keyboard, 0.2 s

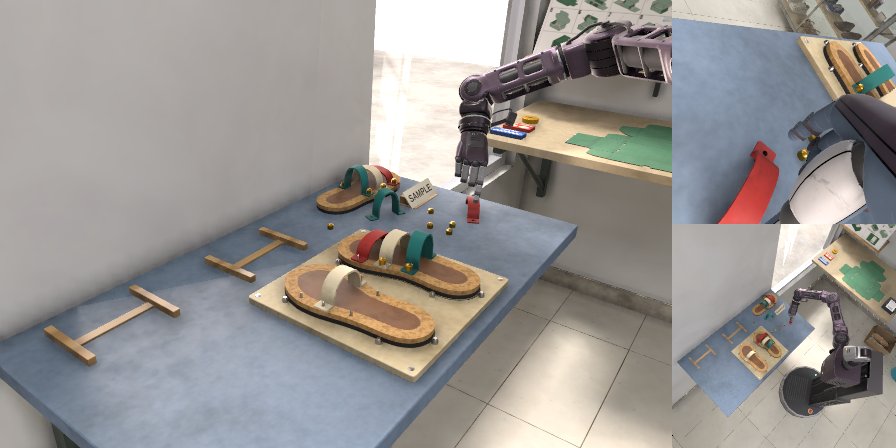R 295 462 1119, -1 100 -1, -16 -1 -99, 61, tips 13 -11 103, 13 89 104, 5 37 62, -8 34 55, -18 33 50. Base. Camera 513, 1 44 90, 100 -2 0

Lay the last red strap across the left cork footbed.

> f10
